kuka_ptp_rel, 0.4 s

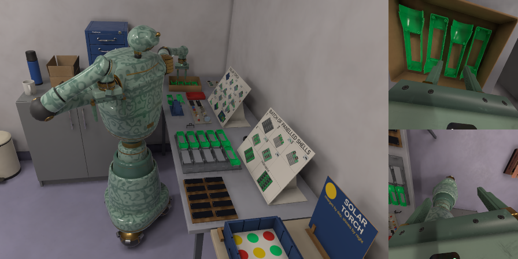R joints 118 93 -63 140 -127 164 -173, 237 -363 317, 1 1 -100, -43 -90 -1, 110. L joints 104 133 -105 43 129 -100 -114, -137 761 76, 4 -6 -100, -81 -59 1, 49. Torso joints 297. Base. Camera 1071 -1107 895, -42 75 -51, 85 52 6

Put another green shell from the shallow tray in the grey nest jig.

L: PTP_REL {A1 1.04, A2 2.68, A3 -1.44, A4 5.53, A5 -1.61, A6 2.71, A7 2.11}
L: GRIP(47.6)
